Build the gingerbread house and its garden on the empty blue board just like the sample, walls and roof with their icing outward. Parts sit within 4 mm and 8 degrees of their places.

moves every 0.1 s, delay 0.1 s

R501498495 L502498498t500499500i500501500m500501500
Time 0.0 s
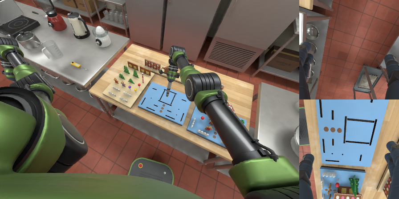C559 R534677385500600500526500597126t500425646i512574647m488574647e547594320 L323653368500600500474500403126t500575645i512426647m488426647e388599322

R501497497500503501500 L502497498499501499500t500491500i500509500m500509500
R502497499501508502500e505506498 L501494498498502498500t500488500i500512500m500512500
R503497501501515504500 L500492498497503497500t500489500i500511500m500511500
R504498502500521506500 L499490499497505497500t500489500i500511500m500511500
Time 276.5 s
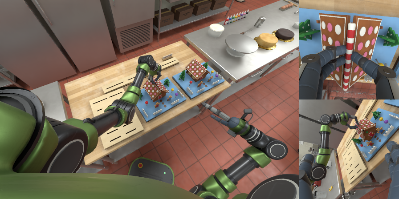C559 R570632316444536574560580507126t500425646i512574647m488574647e547656227 L508690408500600500586500551005t500511644i512488646m488488647e466636316

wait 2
Lt500494498i500506498m500507498
Lt500501500i500501500m500501500
Lt500501500i500498500m500498500
Lt500502500i500497500m500497500
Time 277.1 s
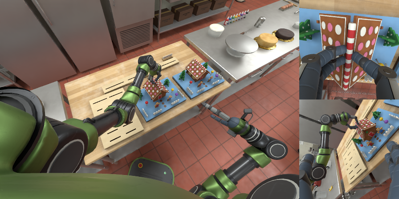C559 R570632316444536574560580506126t500425646i512574647m488574647e547656227 L508690408500600500586500551008t500513645i512488646m488488647e466636316

Lt500503500i500496500m500496500
Lt500507500i500494500m500493500
Lm500495499
hold
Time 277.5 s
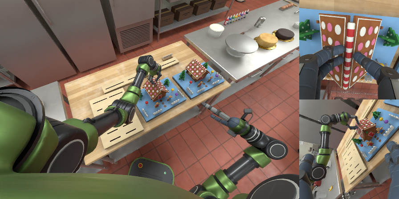C559 R570632316444536574560580507126t500425646i512574647m488574647e547656227 L508690408500600500586500551018t500518645i512483646m488482647e466636316

Lt500502500
Lm500499500
L500493499
L501483497
L505471490t500509500i500491500m500491500
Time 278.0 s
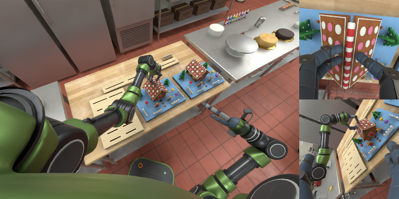C559 R570632316444536574560580506126t500425646i512574647m488574647e547656227 L508689408500600500586500551023t500521645i512480646m488480646e466636316

L511463478t500518500i500482500m500483500
L519458465499501500500t500522500i500478500m500479500
L525455453t500515500
L530455445499500500500m500491500
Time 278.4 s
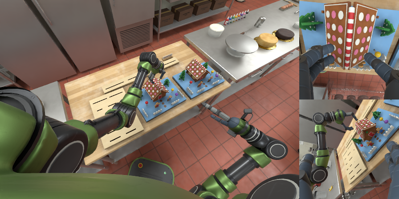C559 R570632315443536574560580507126t500425646i512574647m488574647e547656227 L513677400500600500586500550060t500539645i512462646m488463647e467639313

L532456440i500497500
L532459441
L530463444
L526468452
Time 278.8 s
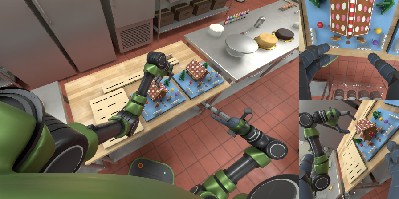C559 R570632316443536574560580507126t500425646i512574647m488574647e547656227 L523663382500600500586500550069t500544645i512457646m488457647e470643305

L521474460
L514482472
L507490484
hold
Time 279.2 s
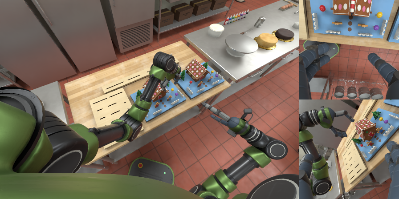C559 R570632316443536574560580507126t500425646i512574647m488574647e547656227 L530655370500600500586500551069t500544645i512457646m488457647e473644300

L500498497
hold
hold
hold
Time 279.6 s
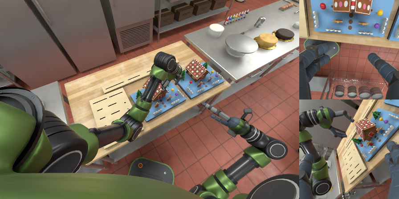C559 R570632316443536574560580506126t500425646i512574647m488574647e547656227 L530655369500600499586500551069t500544645i512457646m488457647e474644299

hold
hold
hold
hold
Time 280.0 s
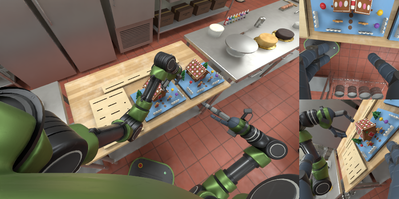C559 R570632316443536574560580507126t500425646i512574647m488574647e547656227 L530655369500600499586500551069t500544645i512457646m488457647e474644300

hold
hold
hold
hold
L498499499
hold
hold
L499499499
done
